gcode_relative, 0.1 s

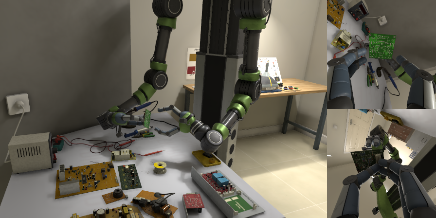R 396 -82 143, -42 91 6, -80 -34 -49, 0, tips 0 -11 143, 12 2 144, -12 2 145. L 381 -3 160, 43 -90 -3, -44 -24 86, 67, tips 0 43 146, 12 -42 147, -12 -41 147. Base. Camera 1146 644 543, -73 -60 -31, -64 77 2

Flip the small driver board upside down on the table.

T2 G91 G1 X0.0 Y-0.2 Z0.4 A0.0 B0.0 C0.0 S67.8
